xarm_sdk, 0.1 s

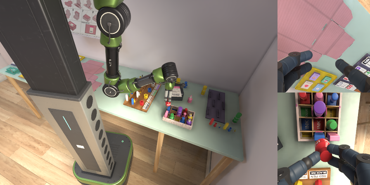R 129 -497 152, -11 -5 -99, -99 13 10, 9, tips 0 -13 143, 12 14 146, -12 13 146. L 378 429 194, 17 22 -96, -28 94 17, 39, tips 0 29 145, 12 -27 146, -12 -27 146. Base. Camera -541 -443 792, 73 15 -67, 19 -98 -1
right.set_servo_cartesian([129.2, -497.1, 151.8, 174.3, -3.5, -97.2])
right.set_gripper_position(61)
right.move_thumb(0.0, -12.8, 143.0)
right.move_index(11.5, 13.9, 145.6)
right.move_middle(-11.5, 12.7, 145.6)
left.set_servo_cartesian([378.1, 428.7, 193.7, 169.9, 13.0, -165.7])
left.set_gripper_position(264)
left.move_thumb(0.0, 28.7, 145.2)
left.move_index(11.5, -27.4, 146.1)
left.move_middle(-11.5, -27.4, 146.1)
base.move(0.0, 0.0, 0.0)

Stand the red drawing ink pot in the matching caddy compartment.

right.set_servo_cartesian([126.7, -532.8, 140.4, 172.5, -2.0, -102.3])
right.set_gripper_position(0)
right.move_thumb(0.0, 10.2, 131.0)
right.move_index(11.5, -6.9, 135.6)
right.move_middle(-11.5, -9.0, 134.7)
left.set_servo_cartesian([378.2, 428.4, 193.9, 169.8, 13.0, -165.8])
left.move_thumb(0.0, 29.0, 145.3)
left.move_index(11.5, -27.8, 146.2)
left.move_middle(-11.5, -27.8, 146.2)
base.move(-0.1, 0.0, 0.0)
